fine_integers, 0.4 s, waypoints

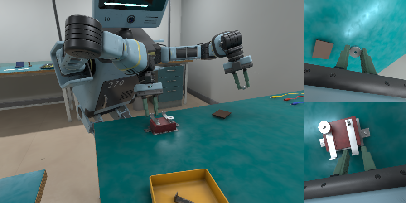R 410 -77 50, 38 -20 -90, -42 -91 2, 29. L 622 293 131, 36 5 -93, 89 26 36, 26. Base. Camera 913 -550 348, -68 65 -34, 69 72 -2
40979,-7737,5031,28896,-6362,6449,2895,62213,29256,13052,17233,22695,3823,2595,0,0,0

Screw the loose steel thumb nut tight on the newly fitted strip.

41048,-8159,9514,28893,-6368,6467,2967,59231,21075,12863,18812,22309,3231,1702,-1,-5,0
